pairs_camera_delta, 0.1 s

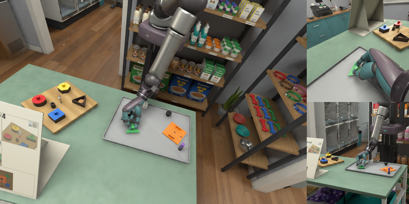R -97 112 706, 3 99 13, -94 7 -34, 4, tips 15 31 125, 16 58 127, 6 43 74, -10 40 66, -21 39 59. Base. Camera 633, 21 -66 -72

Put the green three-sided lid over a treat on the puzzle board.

position x=+0 y=+0 z=+0 grip=-4 thumb thumb_x=+1 thumb_y=+11 thumb_z=-4 index index_x=+2 index_y=-11 index_z=-5 middle middle_x=+0 middle_y=+0 middle_z=-3 ring ring_x=+0 ring_y=+0 ring_z=-3 little little_x=+1 little_y=+0 little_z=-3 | base forward=+0 left=+0 turn_left=+0.0
